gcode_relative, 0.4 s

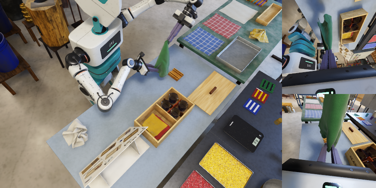R 415 142 177, 46 68 -57, 83 -56 0, 17. L 451 207 421, -20 -64 -74, 95 -30 0, 2. Base. Camera 757 -686 1211, -26 48 -84, 85 53 4

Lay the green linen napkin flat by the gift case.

T1 G91 G1 X0.0 Y0.0 Z0.0 A0.0 B0.0 C0.0 S4.6
T2 G91 G1 X0.0 Y0.0 Z0.0 A0.0 B0.0 C0.0 S1.0
